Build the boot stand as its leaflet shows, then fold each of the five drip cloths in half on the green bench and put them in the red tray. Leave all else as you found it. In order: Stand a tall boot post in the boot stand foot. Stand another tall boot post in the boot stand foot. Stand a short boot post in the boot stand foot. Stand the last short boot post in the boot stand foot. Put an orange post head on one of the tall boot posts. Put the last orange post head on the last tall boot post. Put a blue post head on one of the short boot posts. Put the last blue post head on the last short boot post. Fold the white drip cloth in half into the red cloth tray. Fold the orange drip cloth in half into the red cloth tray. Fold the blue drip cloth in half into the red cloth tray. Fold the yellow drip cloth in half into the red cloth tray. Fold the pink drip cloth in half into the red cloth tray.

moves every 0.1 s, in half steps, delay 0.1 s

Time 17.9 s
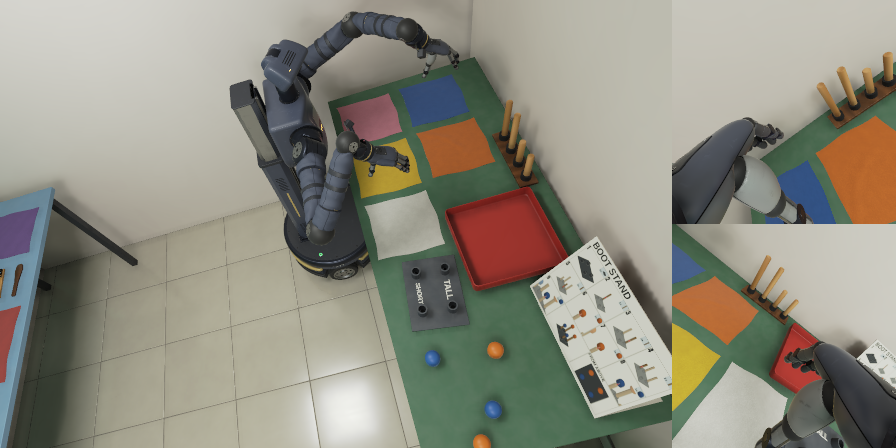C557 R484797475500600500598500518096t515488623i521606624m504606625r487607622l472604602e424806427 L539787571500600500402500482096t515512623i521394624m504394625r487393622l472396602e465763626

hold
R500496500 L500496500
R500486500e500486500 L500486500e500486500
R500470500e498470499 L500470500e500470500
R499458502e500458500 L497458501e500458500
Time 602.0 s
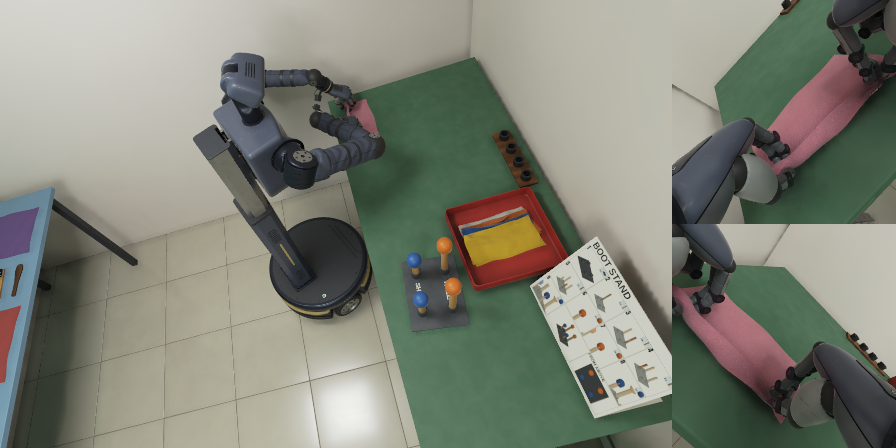C557 R447865582517599503592483536000t513536624i524545624m506550623r490543556l478542551e471811514 L438867624503600500400503506002t516458621i523441624m506442623r490458560l478460554e334809632

Lt501492497i500506498m500505498l500499498
Lr500499497l500499498
Li499506498m500506498l500499498
Lt500492497
hold
L500500500500500500500
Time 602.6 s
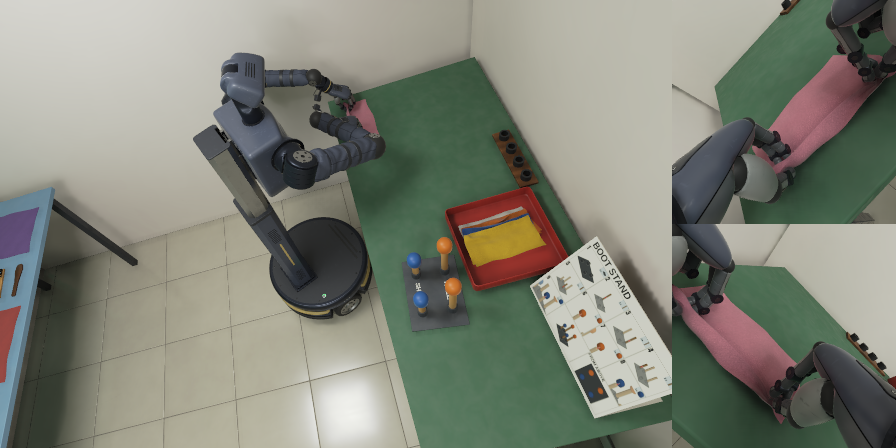C557 R447865582517599503592483536000t513536624i524545624m506550623r490543556l478542551e471811514 L438867624503600500400503506001t517458622i523442624m507442624r490458556l478458551e334808632

R500498500 L500498500t500491497r499499500
R500494500 L502494501501500498500
R502492501 L504490501501502496500i499506499
R502490501501502498500 L504486501501502496500m499506498
R503488499 L506482502500502496500
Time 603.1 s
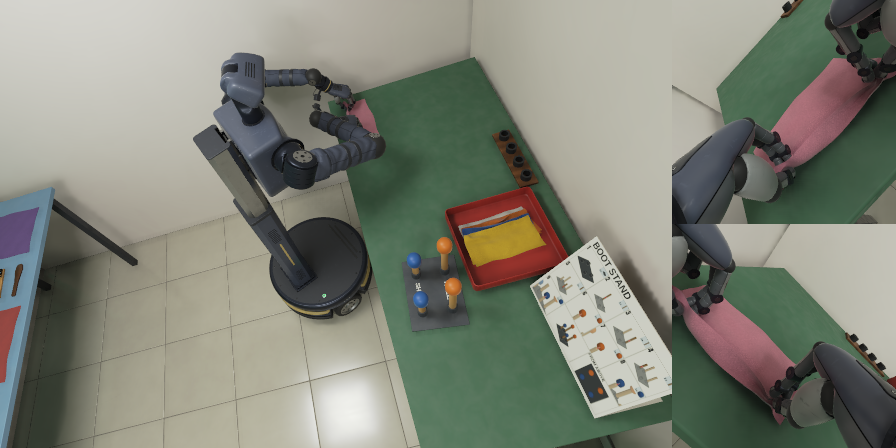C557 R447864582517598503592483536000t513536624i524545624m506550623r490543556l478542551e471811514 L438866624504600500400504507000t517458622i523443624m507443624r489457556l478458551e333808632

R503486499501502498500 L508480501500502494500t500490496i499506498m499506498
R506482500 L512478502502502494500
R508478501499500497500 L514474503502500494500i499507498m500506498
R515476501 L518472504
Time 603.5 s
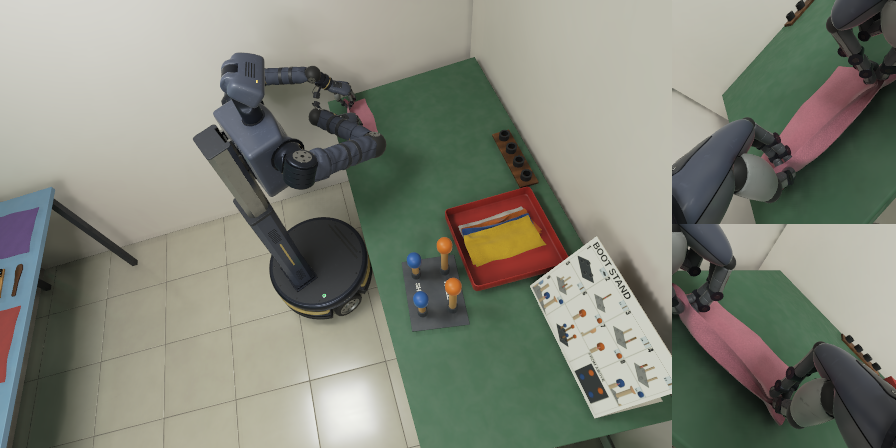C557 R448860582518598503592482535000t513536624i524545624m506550623r490543556l478542551e472810514 L440861624508600501401508508000t516458622i523444625m506444624r489457556l478458551e333807632

R518474503499498502500 L520472503501500496500t500489496
R523472502 L520470503m499506497
R523472502499498502500e517478494 L520470503501498496500t500488496
R521472501499498502500e517476496 L520470503
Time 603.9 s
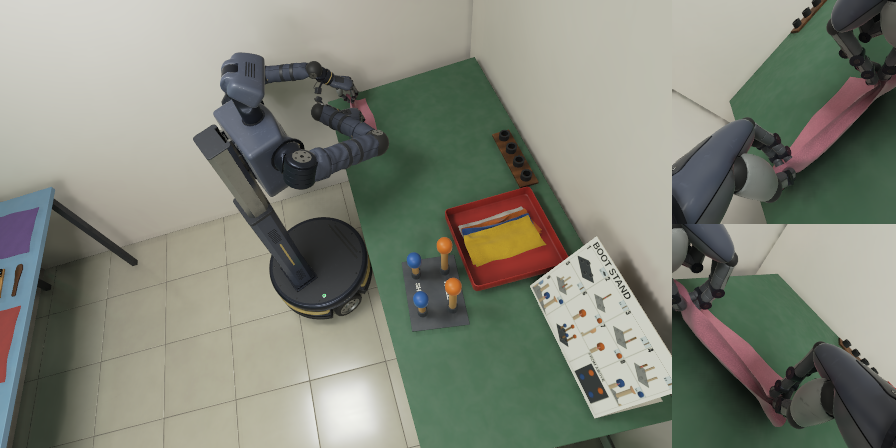C557 R452855583518598503592482536000t513536624i524545624m506550623r490543556l478542551e475807513 L444856625511599502401510508000t516459623i523444625m506444625r489457556l478458551e336807633

R520472503499498502500 L522470504500498496500
R520472503 L522468504i499507497m500507497
R521470501499498502500 L520470503501498496500
R521470501499498504500 L522468504e517492506
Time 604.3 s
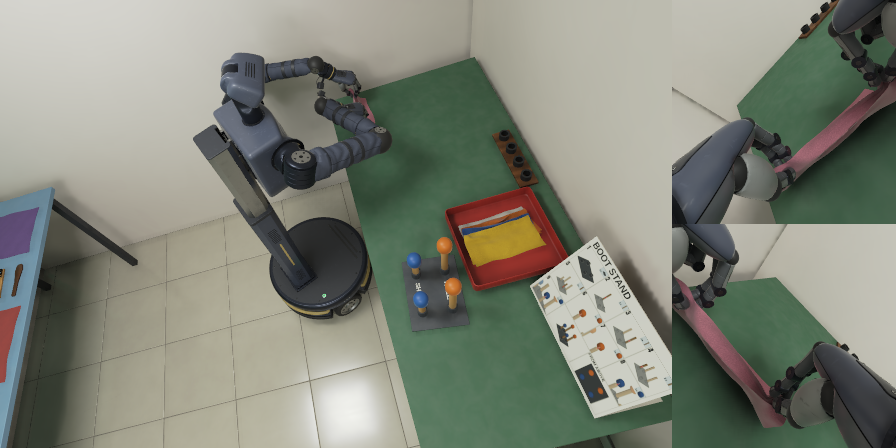C557 R457848583517599503591484537000t513536624i524545624m506550623r490543556l478542551e478802512 L449849626513599502401513507000t516458623i523444625m506444625r489457556l478458551e339807634

R521470501 L520470503t500488495
R520472503 L522470504
R522472504 L522472504
R523472502499498502500 L522472504
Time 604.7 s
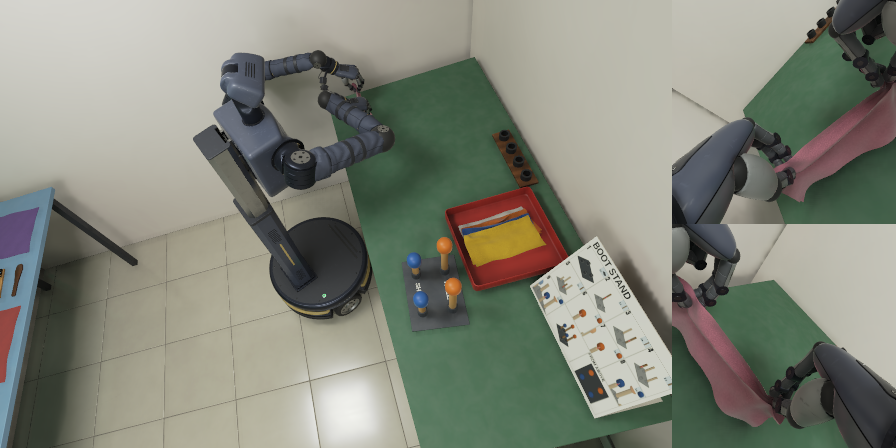C557 R460843584515599502591485538000t513536624i524545624m506550623r490543556l478542551e480799510 L453843627514599503401514506000t517458623i523444625m506444625r489457556l478458551e344806635

R521474501 L520472503
R518476503 L518474503
R516478502 L516478504
R515482501e508482497 L514480503
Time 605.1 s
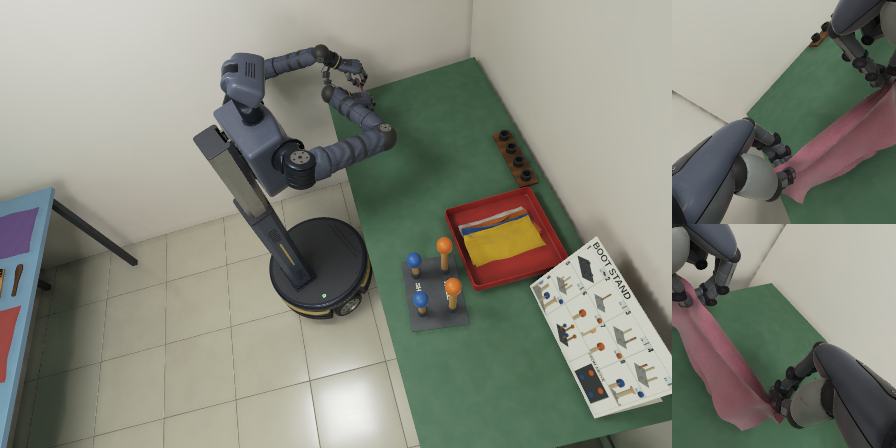C557 R465837585514599502591486539000t513536624i524545624m506550623r490543556l478542551e483795509 L458837627514599503401514506000t517458623i523444625m506444625r489457556l478458551e349805635

R513484500 L512484502
R510486502 L510486502
R508490501 L508488501
R506492500 L506492502
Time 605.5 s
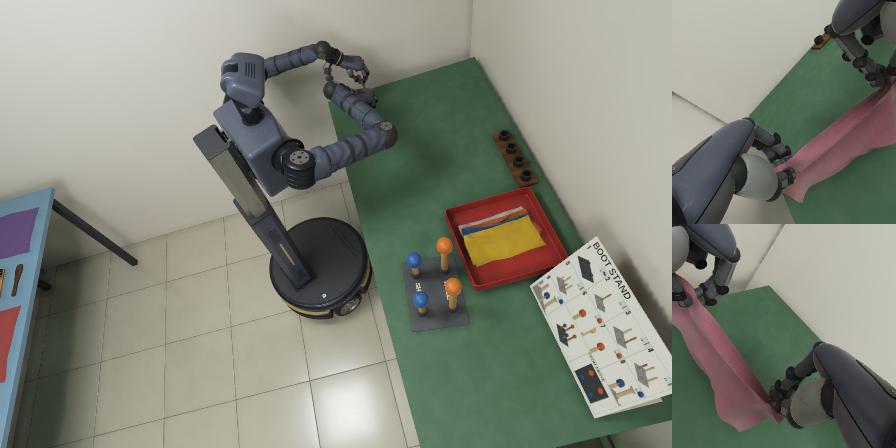C557 R468834585514599502591486539000t513536624i524545624m506550623r490543556l478542551e484792508 L461834628514599503401514506000t517458623i523444625m506444625r489457556l478458551e352805636

R504494500 L504496501499500502500
R500496500499500502500 L502498501
L500498500
hold
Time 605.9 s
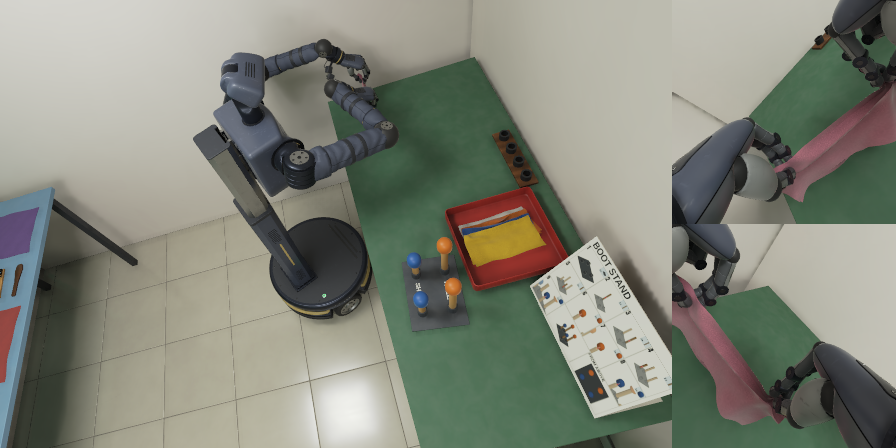C557 R468832585513599502591487539000t513536624i524545624m506550623r490543556l478542551e484792508 L461833628513599502401513506000t517458623i523444625m506444625r489457556l478458551e353804636

hold
hold
hold
hold
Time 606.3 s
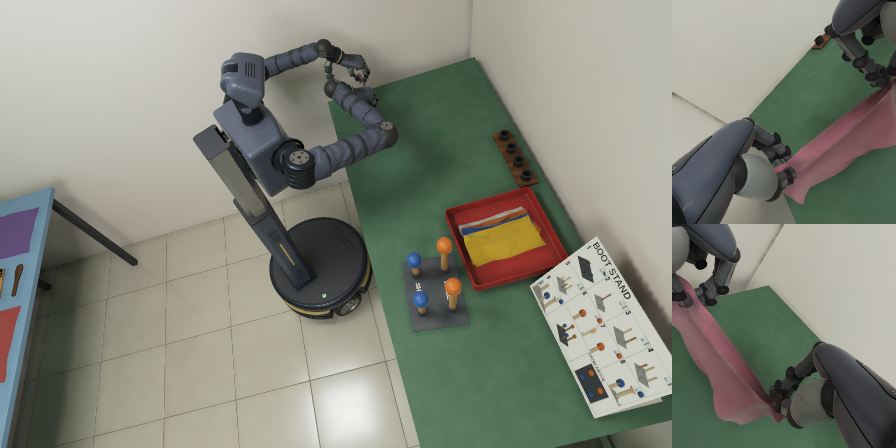C557 R468833585513599502591487539000t513536624i524545624m506550623r490543556l478542551e484792508 L461833628513599502401513506000t517458623i523444625m506444625r489457556l478458551e353804636

hold
R501500498
hold
hold
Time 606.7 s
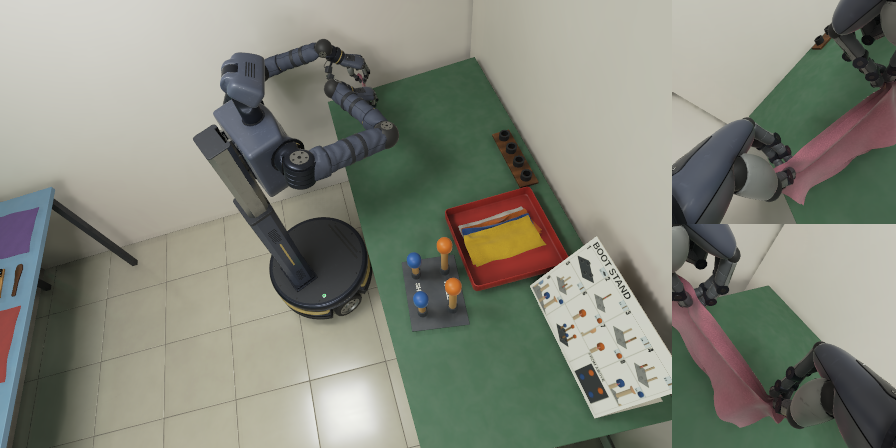C557 R468833585513599502591487539000t513536624i524545624m506550623r490543556l478542551e484792508 L461833628513599502401513506000t517458623i523444625m506444625r489457556l478458551e353804636

hold
hold
hold
hold
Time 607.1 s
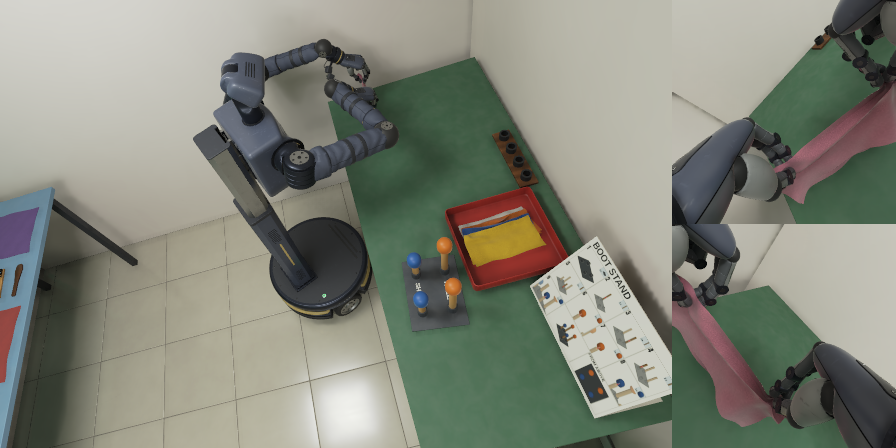C557 R468833585513599502591487539000t513536624i524545624m506550623r490543556l478542551e484792508 L461833628513599502401513506000t517458623i523444625m506444625r489457556l478458551e353804636

hold
hold
hold
hold
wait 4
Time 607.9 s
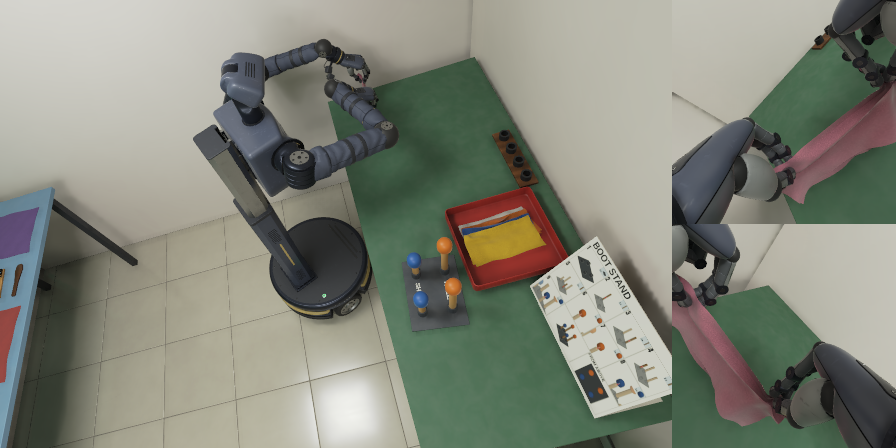C557 R468833585513599502591487539000t513536624i524545624m506550623r490543556l478542551e484792508 L461833628513599502401513506000t517458623i523444625m506444625r489457556l478458551e353804636

hold
hold
hold
hold
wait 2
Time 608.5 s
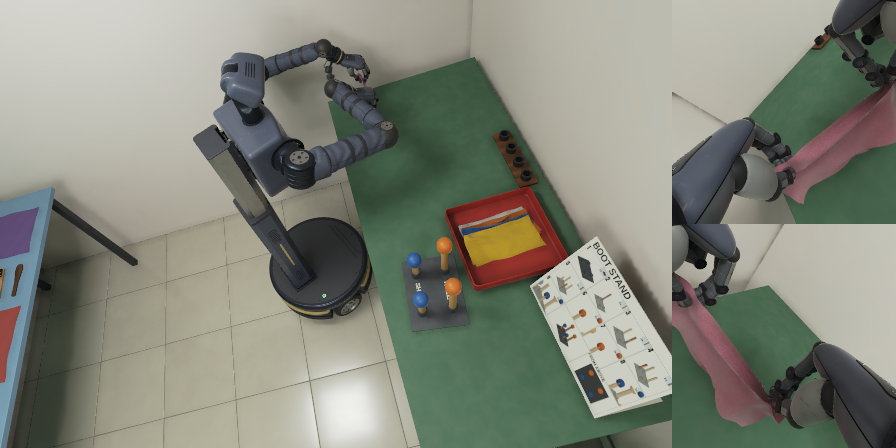C557 R468833585513599502591487539000t513536624i524545624m506550623r490543556l478542551e484792508 L461833628513599502401513506000t517458623i523444625m506444625r489457556l478458551e353804636

hold
hold
hold
hold
R504500500 L504500500
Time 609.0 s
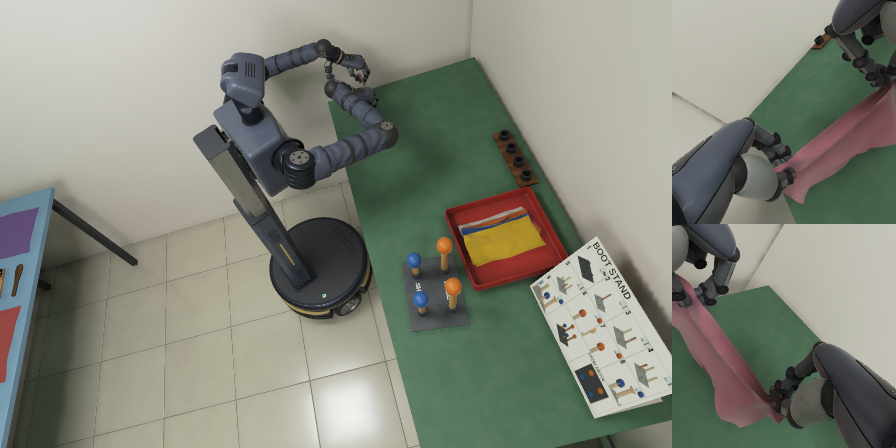C557 R468833585513599502591487539000t513536624i524545624m506550623r490543556l478542551e484792508 L461833628513599502401513506000t517458623i523444625m506444625r489457556l478458551e353804636

R509500499 L511500500
R518500498 L517500500
R522500498501500498500 L522502500501500498500
R529500498 L527502502
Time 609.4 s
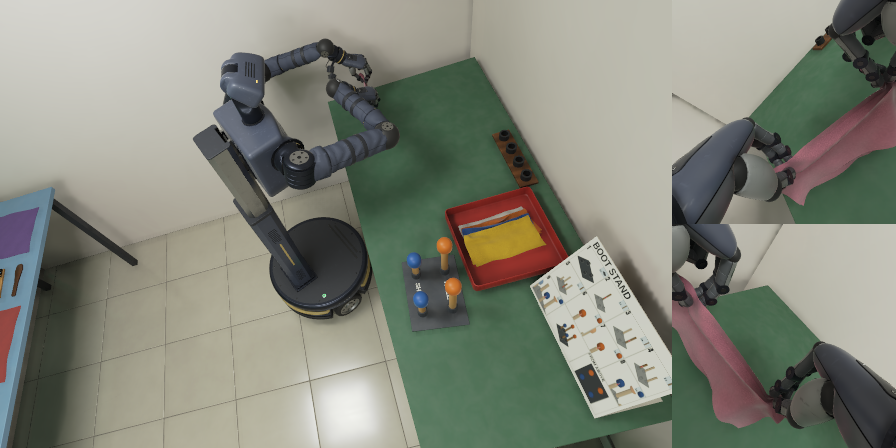C557 R471833585513599502591487539000t513536624i524545624m506550623r490543556l478542551e485792507 L464833628513599502401513506000t517458623i523444625m506444625r489457556l478458551e355805636

R532500499 L532502501
R539498500 L538502501
R544498497 L543502499
R548498499501502498500 L545502500501500498500
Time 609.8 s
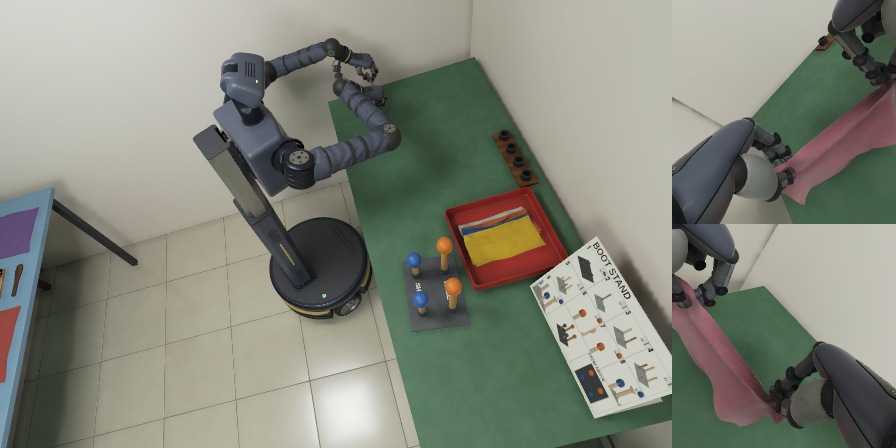C557 R477833585514599502591486539000t513536624i524545624m506550623r490543556l478542551e487791504 L470833628514599502401514506000t517458623i523444625m506444625r489457556l478458551e362806634

R548500499e512490481 L547502501
R546498498503500499500e512488481 L544504502501498498500
R546498498 L544502502
R546498498501500498500 L545502500501500498500
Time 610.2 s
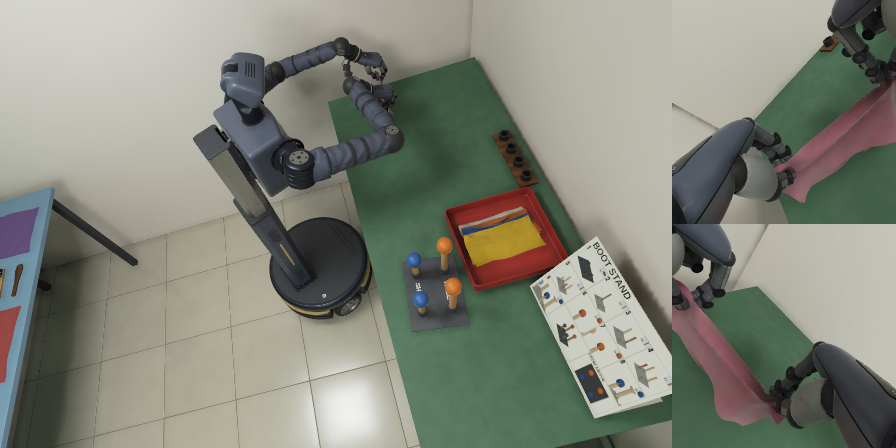C557 R488832585515599503591485538000t513536624i524545624m506550623r490543556l478542551e489789500 L481834628515599502401515506000t517458623i523444625m506444625r489457556l478458551e371807632

R546500498 L545502500
R546500498501500498500 L544502502501500498500
R548498499 L544502502
R548498499 L545502500
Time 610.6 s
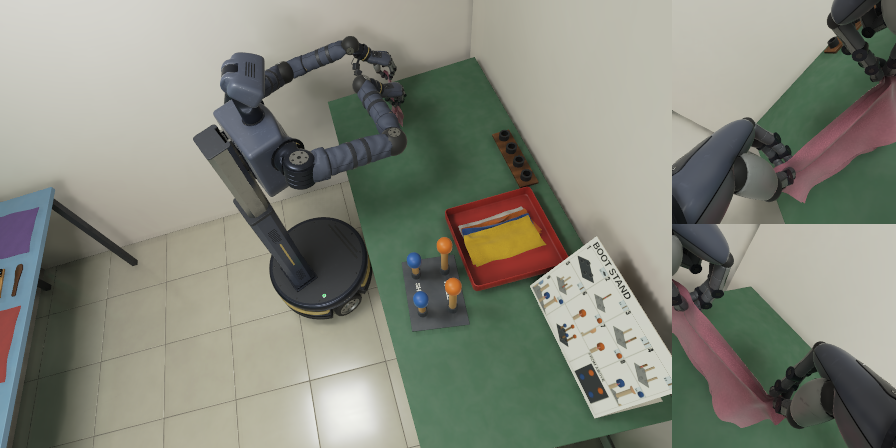C557 R498832585516599503591484538000t513536624i524545624m506550623r490543556l478542551e490789496 L491835629515599502401515506000t517458623i523444625m506444625r489457556l478458551e381806629

R546498498501500498500 L545504500501498498500
R546500498 L545506500
R545502500e505490491 L542506501501500496500
R541512498501500498500 L538516501
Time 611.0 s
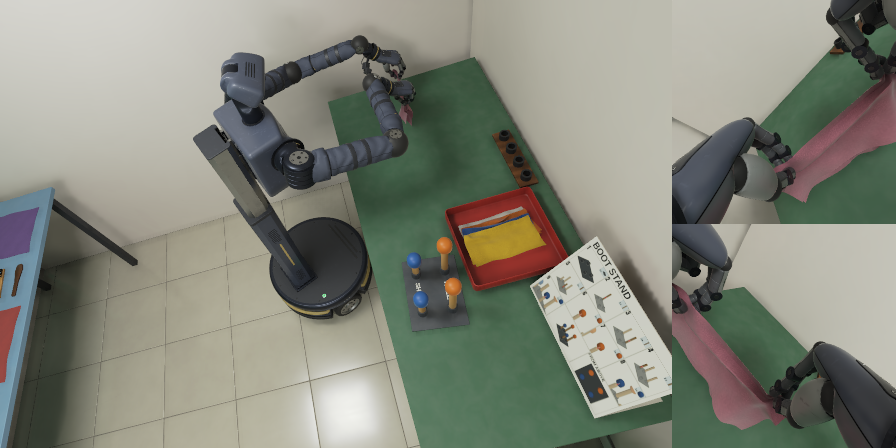C557 R508832585516599503591484538000t513536624i524545624m506550623r490543556l478542551e491788494 L501836628516599503401516506000t517458623i523444625m506444625r489457556l478458551e390805625

R534520500 L532528501
R520532499501498496500 L522538500501500498500
R507538498 L506544500501500496500
R489536500499500497500 L488540504
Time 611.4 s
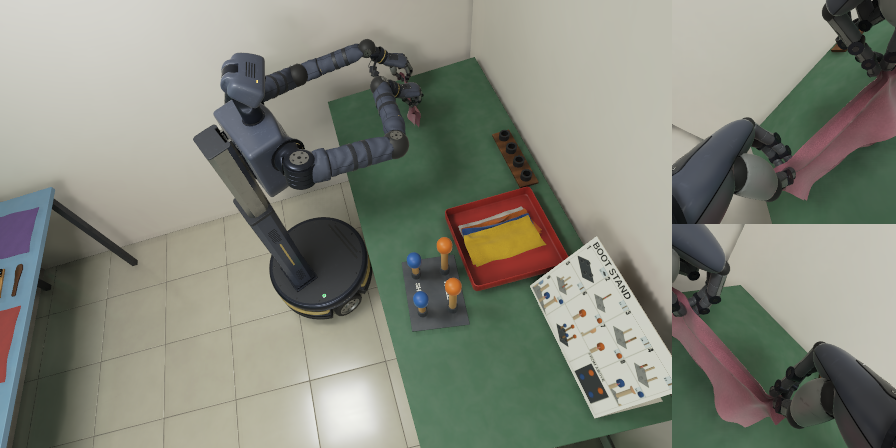C557 R514838585518598504591482538000t513537624i524545624m506550623r490543556l478542551e492789493 L507842628518598503402518506000t517458623i523444625m506444625r489457556l478458551e396806621

R474528505 L474532507
R461520507501500498500 L462522509501498498500
R455514506 L457514507
R456510505501500498500 L455508506501500498500e451508522
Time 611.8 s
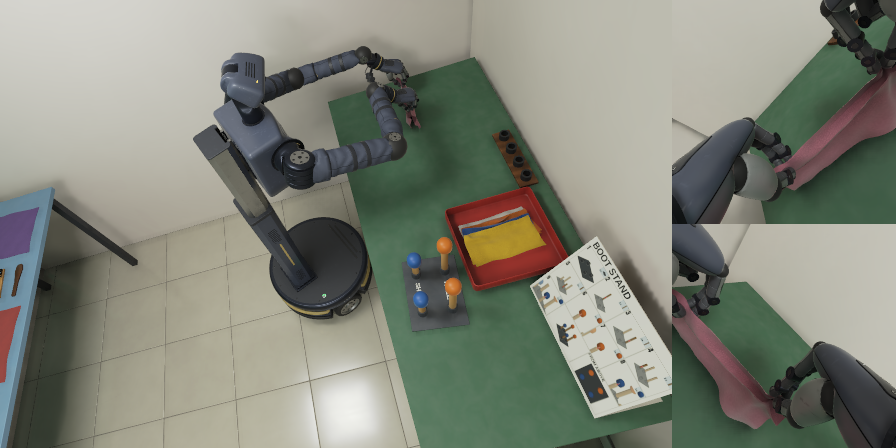C557 R508843586519598504590481538000t513537624i524545624m506550623r490543556l478542551e490793495 L501849630519598504402519506000t517458623i523444625m506444625r489457556l478458551e391810622

R456510505 L454508508
R455510506 L452510508
R457510507501500498500 L454510508498500499500
R456510505e492506516 L455510506
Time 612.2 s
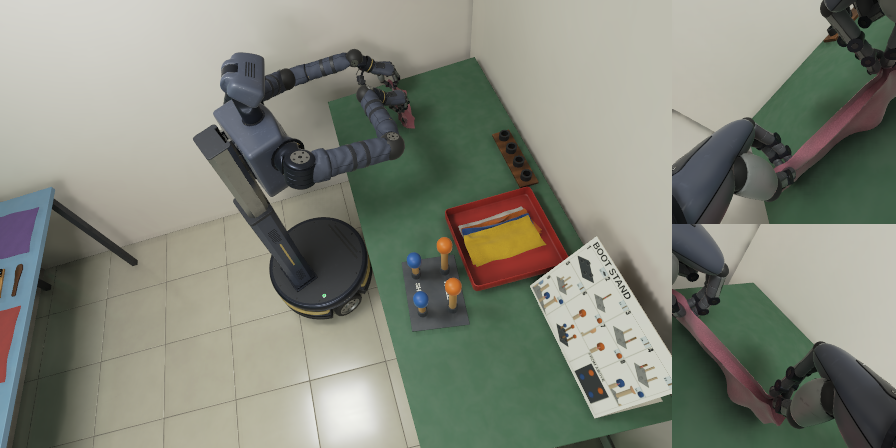C557 R499845588520598504590480538000t513537624i524545624m506550623r490543556l478542551e488796498 L491851631520598504402520506000t517458623i523444625m506444625r489457556l478458551e380812626

R455512500 L454510502
R456512496 L454510498500500500500
R455512494 L455510496
R456514492 L455510494
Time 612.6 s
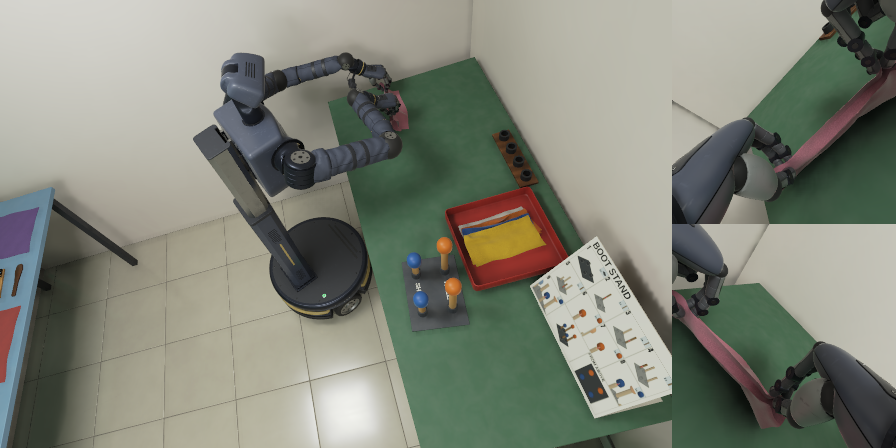C557 R489848588521598505590479538000t513537624i524545624m506550623r490543556l478542551e486798500 L482853631521598504402520506000t517458623i523444625m506444625r489457556l478458551e371815628

R458514493 L455512494
R458514493 L455512494
R457518495e489510511 L455512494
R460522493497500501500e489510511 L457516495
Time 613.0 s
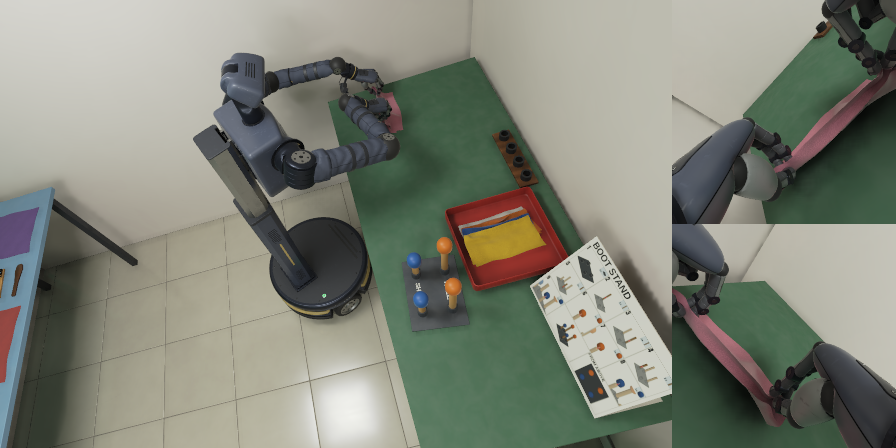C557 R480851586521598504590479538000t513537624i524545624m506550623r490543556l478542551e484801502 L473856630521598504402520506000t517458623i523444625m506444625r489457556l478458551e361816629

R460524493e488514508 L459518495499500502500
R460526491499500502500 L462518494
R462528492500500504500 L462518494499500504500
R464530493 L462520494
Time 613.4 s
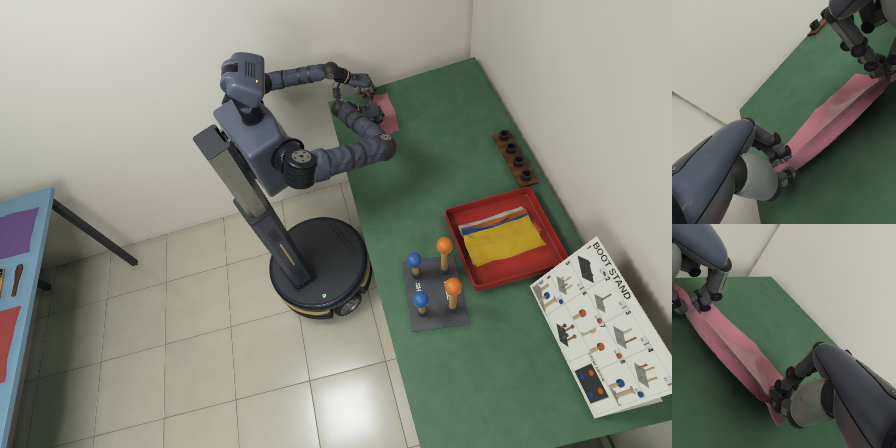C557 R472856585520598504591480538000t513537624i524545624m506550623r490543556l478542551e481804504 L464860628520598504402519506000t517458623i523444625m506444625r489457556l478458551e353816630

R464528493 L462518494499500504500
R466526494499500502500 L465516495
R470522495499498504500 L470512495499500504500
R478518496498500506500 L476510495500500504500
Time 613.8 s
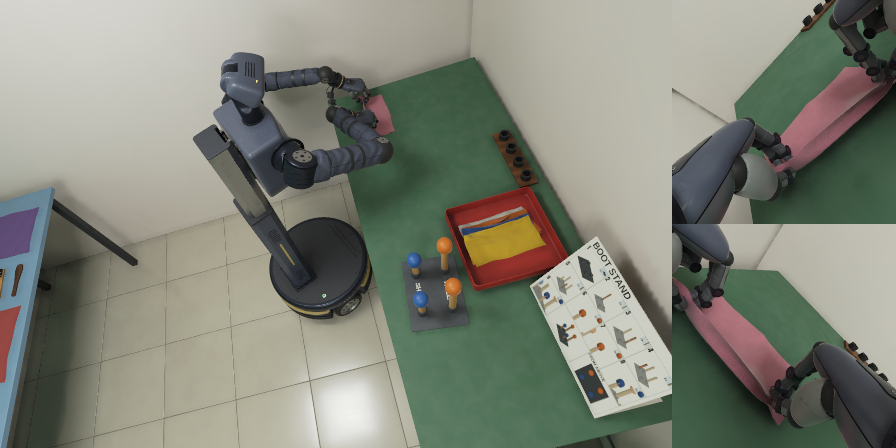C557 R464862584518598504591482538000t513537624i524545624m506550623r490543556l478542551e478809506 L457864627517598503402517506000t516458623i523444625m506444625r489457556l478458551e346815630

R482516496498500506500 L482508497500500504500
R486512497 L485506499499500504500
R490508498 L490504498499500504500
R494506498499500502500e502498501
